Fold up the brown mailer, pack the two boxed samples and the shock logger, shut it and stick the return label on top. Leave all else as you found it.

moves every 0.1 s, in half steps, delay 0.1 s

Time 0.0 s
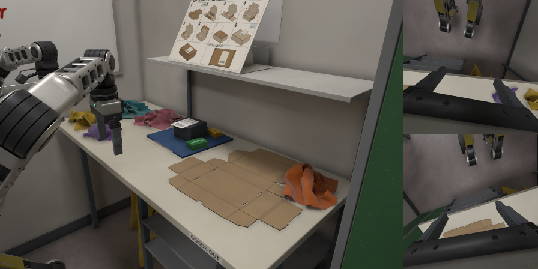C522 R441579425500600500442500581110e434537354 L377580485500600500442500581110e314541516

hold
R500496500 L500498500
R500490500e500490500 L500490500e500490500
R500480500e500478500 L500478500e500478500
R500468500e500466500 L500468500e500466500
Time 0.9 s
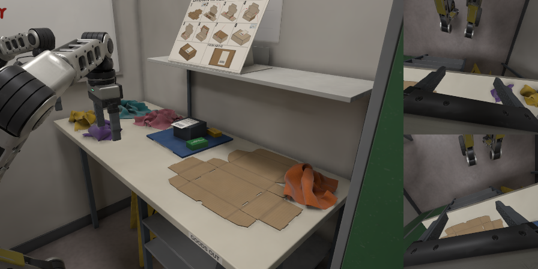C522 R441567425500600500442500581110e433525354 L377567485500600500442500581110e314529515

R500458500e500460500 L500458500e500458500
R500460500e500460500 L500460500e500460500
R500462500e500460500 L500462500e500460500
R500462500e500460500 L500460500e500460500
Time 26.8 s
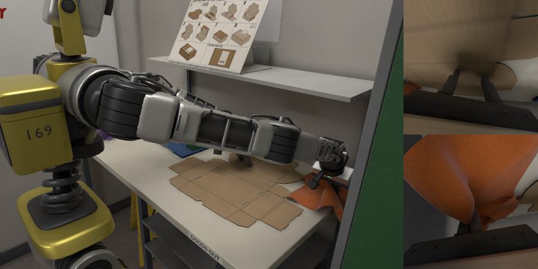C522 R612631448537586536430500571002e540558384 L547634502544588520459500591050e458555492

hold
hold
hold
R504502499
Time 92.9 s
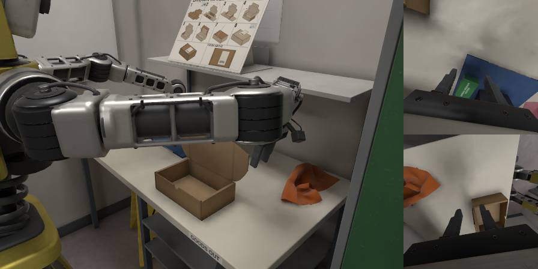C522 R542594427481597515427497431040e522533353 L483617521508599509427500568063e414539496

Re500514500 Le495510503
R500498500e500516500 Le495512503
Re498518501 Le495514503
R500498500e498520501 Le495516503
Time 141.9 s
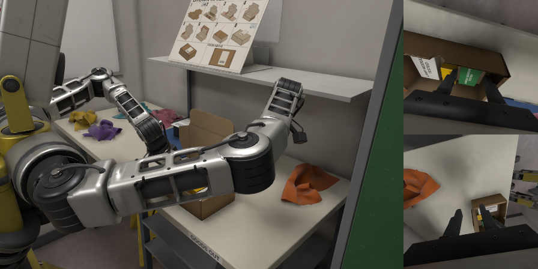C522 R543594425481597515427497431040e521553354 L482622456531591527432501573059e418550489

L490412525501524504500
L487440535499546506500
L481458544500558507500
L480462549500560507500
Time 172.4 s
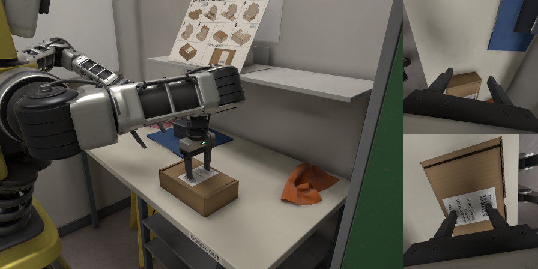C522 R500619454503600502425503434066e512533389 L459602489540590517574457551079e375528507

L499502503
hold
L500502500
hold
R499494498
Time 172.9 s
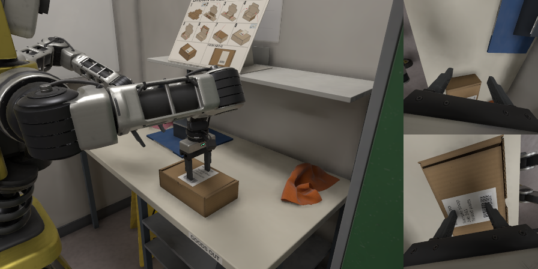C522 R500619454503600502425503434066e512533389 L459602489539590517575458551079e375528507

R499480498500500500460
R500480500500500500460
R502490499500500500460
R502498499500500500480
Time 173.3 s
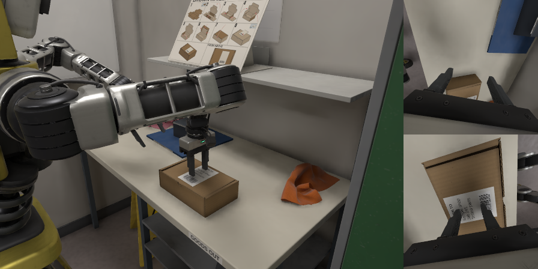C522 R500616454503600502425503433026e512532388 L459602489539590517575458551079e375528507

hold
R500500500
R500502500
R500510500
R500518500
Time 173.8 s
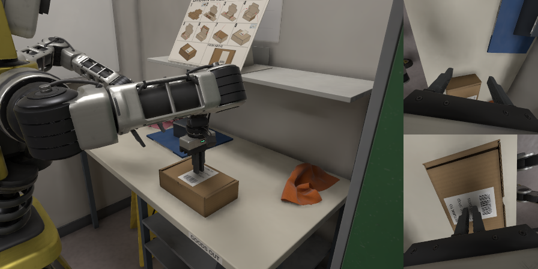C522 R500616454502600502425503434010e512532388 L459602489539590517575458551079e375528507

R500520500e495504508
R500516500e496502505 Le500494500
hold
hold
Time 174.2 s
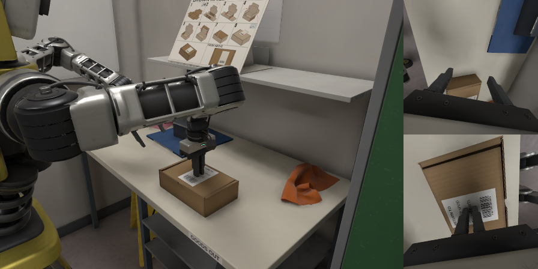C522 R500619454503600502425503434010e512533389 L459602489539590517575458551079e375527507

hold
R500506500
R500486500
R500466500
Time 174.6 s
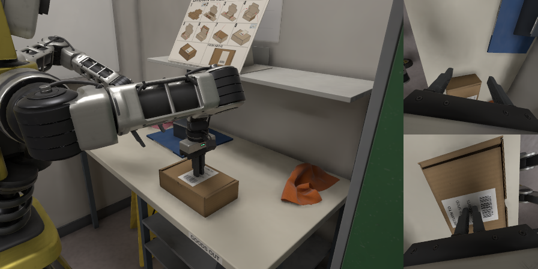C522 R500619453503600502425503433010e512533389 L459602489539590517575458551079e375527507

R501468502
hold
hold
R500500500
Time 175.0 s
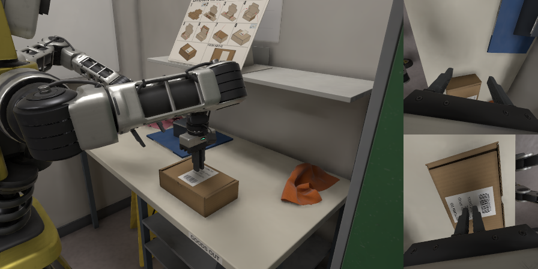C522 R500614454502600502425503434010e512530388 L459602489539590517575458551079e375527507

hold
hold
hold
R498498501 L498500501
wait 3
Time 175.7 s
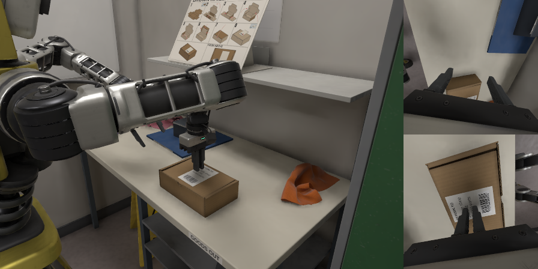C522 R500614454503600502425503434010e512530388 L459602489539590517575458551079e375527507

R507468486500502500540
R516436470503504501540
R528440451507514500540e526456430
R536466434510524501537e528466415
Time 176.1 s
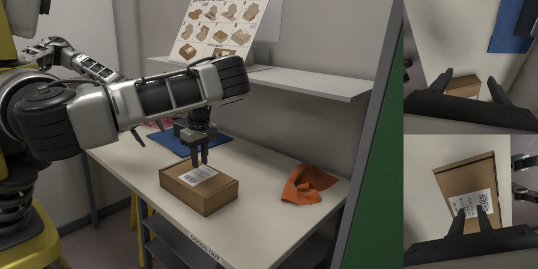C522 R502605449503600504424504436050e516523379 L459602489539590517575458551079e375527507

R542482422510526501500e528480403
R545488418510526501500e523488397
R545490418510526501500e516496396 L500500500
R545490418510526501500e508500392
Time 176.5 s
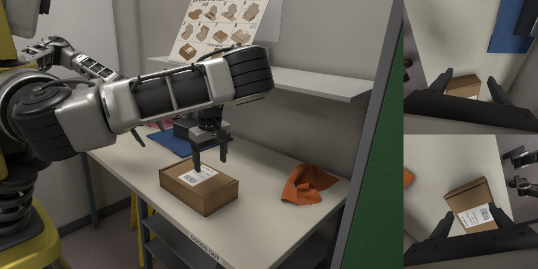C522 R512601432504599511412509452080e521520357 L459602489539590517575458551079e375527507

R544490417510526501500e500504390
R545490418510524501500e492508393
R545490418510524501500
R541492423510524501500e479534399
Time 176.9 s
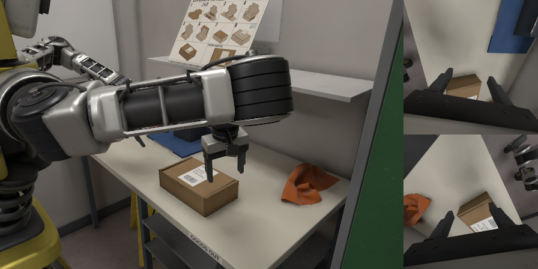C522 R521599415506598519405512471080e519522333 L459602489539590517575458551079e375527507

R524494453
R509500485500504500500
hold
hold
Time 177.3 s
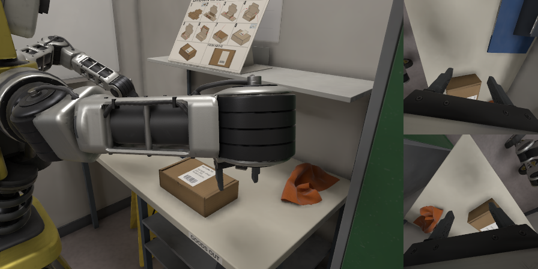C522 R526598406508597522403513479080e517526325 L459602490539590517575458551079e375527507

hold
hold
R500500500
hold
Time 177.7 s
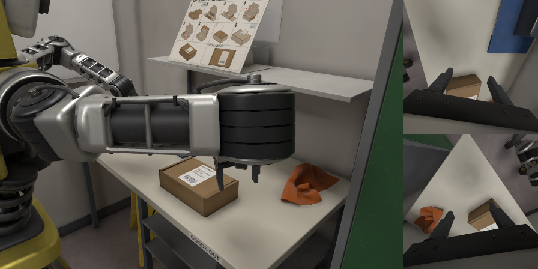C522 R526598406508597521403512479080e517526325 L459602490539590517575458551079e375527507

hold
hold
hold
hold
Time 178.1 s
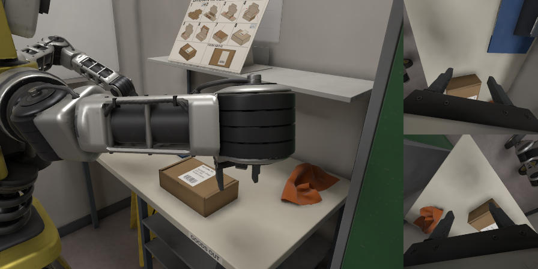C522 R526598406508597521403512479080e517526325 L459602489539590517575458551079e375527507

hold
hold
hold
hold
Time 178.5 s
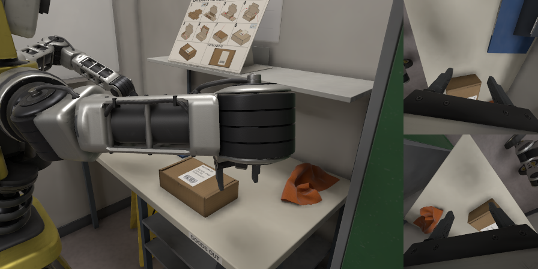C522 R526598406508597521403512479080e517526325 L459602489539590517575458551079e375527507

done
